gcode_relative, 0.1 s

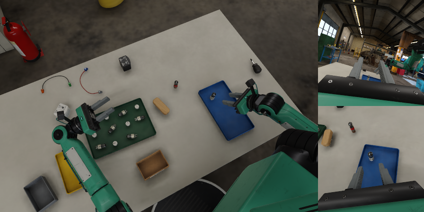R 324 -457 107, 67 -1 -74, -1 -100 0, 40. L 633 -45 248, -30 -88 36, -92 37 14, 41. Camera 276 107 1067, 24 -31 -92, -74 -67 3

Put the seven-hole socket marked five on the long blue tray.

M2
